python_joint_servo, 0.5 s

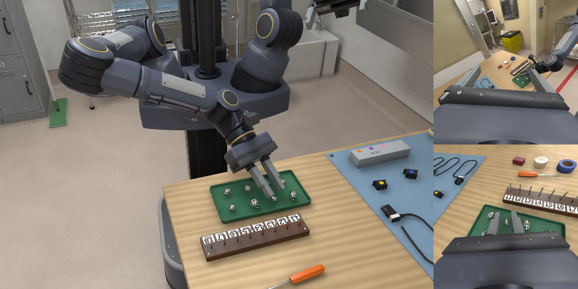R joints 13 71 46 116 26 -58 104, 520 52 39, 75 36 -56, 43 -90 0, 23. L joints 22 -40 -21 141 60 57 49, 299 250 332, 85 -48 -20, -52 -78 -34, 110. Torso joints 529. Camera 1107 -177 625, -79 14 -60, 19 98 -2
right.servo_j([0.224, 1.244, 0.795, 2.024, 0.461, -1.015, 1.814])
right.gripper.move(0.023)
left.servo_j([0.380, -0.696, -0.366, 2.460, 1.045, 0.995, 0.852])
left.gripper.move(0.110)
torso.move(0.529)

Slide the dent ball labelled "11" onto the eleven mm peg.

right.servo_j([0.276, 1.271, 0.765, 2.008, 0.369, -0.901, 1.786])
